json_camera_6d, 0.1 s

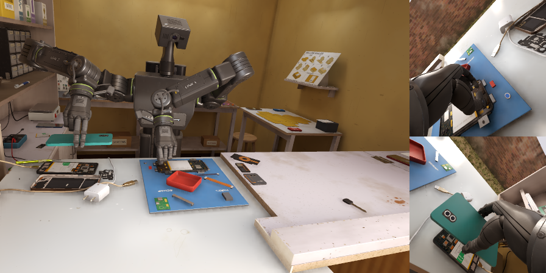R -348 4 737, -19 94 27, 30 32 -90, 72, tips 13 -2 105, 19 82 105, 5 82 105, -9 36 47, -19 35 43. L -143 84 829, -12 94 31, -31 -33 89, 3, tips 14 -28 90, 15 -51 92, 6 -36 63, -8 -34 55, -18 -33 50. Base. Camera 375, 12 -94 -31
{"right": {"position": [-0.348, 0.004, 0.737], "rotation": [0.935, 0.090, 0.343, 0.299, 0.320, -0.899], "gripper": 0.072, "thumb": [0.013, -0.002, 0.105], "index": [0.019, 0.082, 0.105], "middle": [0.005, 0.082, 0.105], "ring": [-0.009, 0.036, 0.047], "little": [-0.019, 0.035, 0.043]}, "left": {"position": [-0.143, 0.084, 0.829], "rotation": [-0.944, -0.012, -0.328, -0.306, -0.332, 0.892], "gripper": 0.003, "thumb": [0.014, -0.028, 0.090], "index": [0.015, -0.051, 0.092], "middle": [0.006, -0.036, 0.063], "ring": [-0.008, -0.034, 0.055], "little": [-0.018, -0.033, 0.050]}, "base": [0.000, 0.000, 0.000]}

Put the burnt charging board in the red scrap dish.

{"right": {"position": [-0.348, 0.004, 0.737], "rotation": [0.935, 0.091, 0.343, 0.299, 0.320, -0.899], "gripper": 0.057, "thumb": [0.013, 0.032, 0.103], "index": [0.018, 0.065, 0.106], "middle": [0.005, 0.064, 0.104], "ring": [-0.009, 0.036, 0.046], "little": [-0.018, 0.035, 0.043]}, "left": {"position": [-0.145, 0.094, 0.832], "rotation": [-0.945, -0.012, -0.328, -0.305, -0.332, 0.893], "gripper": 0.003, "thumb": [0.014, -0.028, 0.090], "index": [0.015, -0.051, 0.092], "middle": [0.006, -0.036, 0.063], "ring": [-0.008, -0.034, 0.055], "little": [-0.018, -0.033, 0.050]}, "base": [0.000, 0.000, 0.000]}
